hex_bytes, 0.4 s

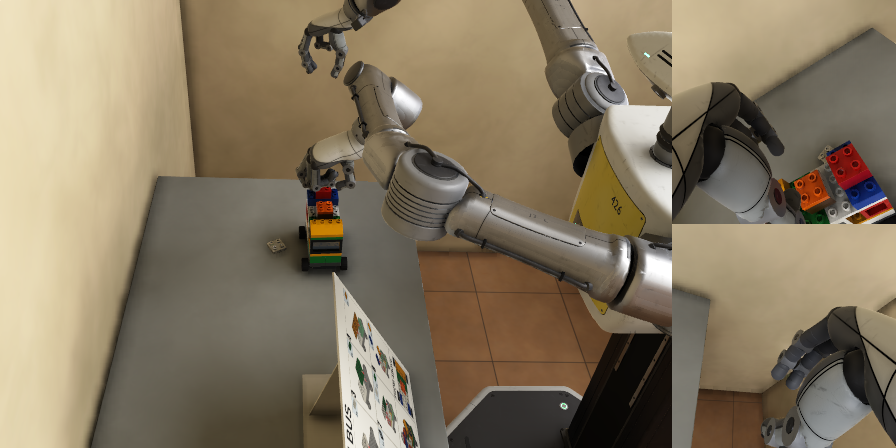R 16 789 1395, 0 100 0, -90 0 44, 37, tips 14 24 134, 26 77 135, 7 77 135, -11 43 71. L 30 899 1123, -3 100 3, 99 2 13, 21, tips 15 -24 122, 17 -77 124, 7 -47 80, -11 -43 71. Base. Camera 1076, 4 66 75, 100 -6 0

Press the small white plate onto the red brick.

8008008008008008005FA7BE6697FF79998D8047FD66559B800800800800800800800800800CAC800800800800800800800800800800800800800800800
